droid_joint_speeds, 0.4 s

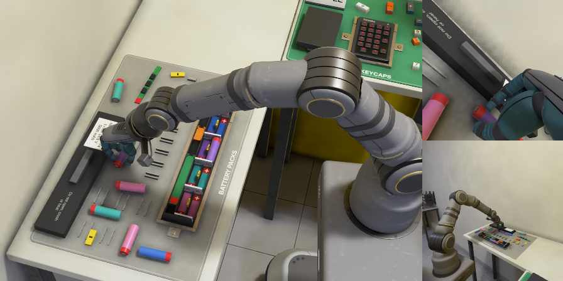R joints -15 32 -23 99 15 15 2, 588 -43 20, 0 1 -100, 96 -27 0, 11, tips 13 22 104, 13 55 106, 5 36 62. Torso joints 429. Base. Camera 339 671 1049, 5 -60 -80, -99 -11 1

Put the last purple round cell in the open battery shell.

[0.02, 0.03, 0.01, -0.04, 0.01, 0.01, 0.00, 0.93, 0.002, -0.001, 0.000, 0.002, -0.010, -0.002, 0.000, 0.000, 0.000, 0.000, 0.000, 0.000, 0.000]
